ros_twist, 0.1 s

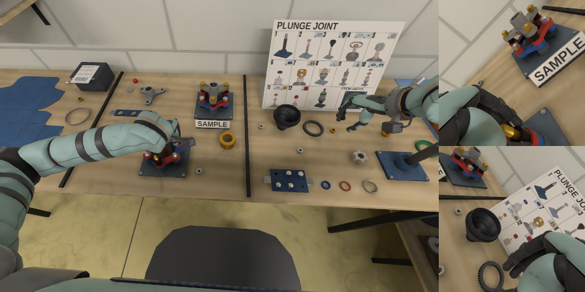R 460 -323 163, 0 0 -100, 94 34 0, 25, tips 13 21 105, 18 58 106, 4 58 105. L 441 162 71, 1 -2 -100, -99 -17 0, 20, tips 13 -22 105, 18 -54 106, 3 -54 106. Base. Camera 138 4 543, 52 4 -86, 6 -100 -1

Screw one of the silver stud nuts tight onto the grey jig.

right_twist: {linear: {x: 0.000, y: 0.000, z: 0.000}, angular: {x: 0.00, y: 0.00, z: 0.00}}
right_gripper: {position: 0.026}
right_thumb: {thumb_x: 0.000, thumb_y: 0.000, thumb_z: 0.000}
right_index: {index_x: 0.000, index_y: 0.000, index_z: 0.000}
right_middle: {middle_x: 0.000, middle_y: 0.000, middle_z: 0.000}
left_twist: {linear: {x: 0.000, y: 0.000, z: 0.000}, angular: {x: 0.00, y: 0.00, z: 0.00}}
left_gripper: {position: 0.029}
left_thumb: {thumb_x: -0.001, thumb_y: -0.015, thumb_z: 0.000}
left_index: {index_x: 0.000, index_y: 0.000, index_z: 0.000}
left_middle: {middle_x: 0.000, middle_y: 0.000, middle_z: 0.000}
cmd_vel: {linear: {x: 0.000, y: 0.000}, angular: {z: 0.00}}
